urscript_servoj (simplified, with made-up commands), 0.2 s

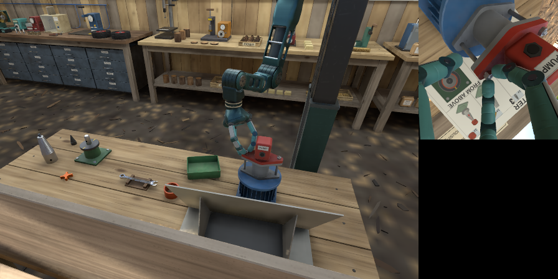R joints -68 12 99 4 -108 -62, 141 416 204, -46 53 -72, -47 54 70, 34, tips 0 -47 153, 12 7 152, -13 8 153. Torso joints 834. Base. Camera 50 1076 692, 27 -78 -56, -95 -32 -1
servoj([-1.1886, 0.2021, 1.7207, 0.0681, -1.8888, -1.0770])
rq_move(196)
set_thumb([0.000, -0.047, 0.153])
set_index([0.012, 0.007, 0.152])
set_middle([-0.013, 0.008, 0.153])
set_torso([0.834])
set_base([0.000, 0.000, 0.0000])

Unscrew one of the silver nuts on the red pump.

servoj([-1.1627, 0.3084, 1.5628, 0.0721, -1.8658, -1.4093])
rq_move(198)
set_middle([-0.012, 0.007, 0.152])
